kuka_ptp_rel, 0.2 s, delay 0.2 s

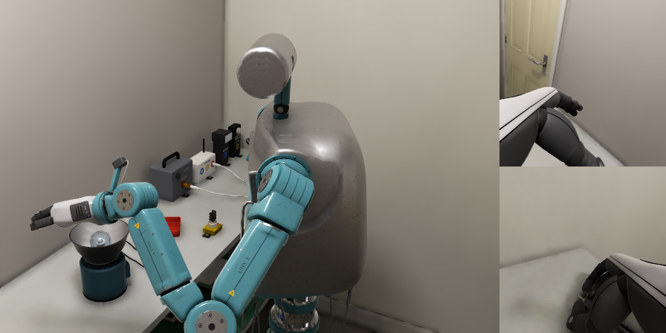R joints -31 21 49 103 -12 -83 144, 66 -720 15, 21 -63 -74, -95 -31 0, 10, tips 17 29 106, 17 65 108, 6 43 74. L joints 38 41 -11 129 38 -77 92, 547 212 314, 45 -70 -55, -84 -54 -1, 96, tips 15 12 123, 21 -106 124, 4 -106 125. Torso joints 287. Base. Camera 147 1171 878, 0 -91 -41, -100 -2 4

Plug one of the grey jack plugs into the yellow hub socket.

R: PTP_REL {A1 1.05, A2 0.10, A3 -0.85, A4 -1.64, A5 -0.77, A6 0.80, A7 0.51}
R: GRIP(10.1)
L: PTP_REL {A1 0.13, A2 -0.10, A3 -0.17, A4 0.03, A5 -0.15, A6 -0.13, A7 0.06}
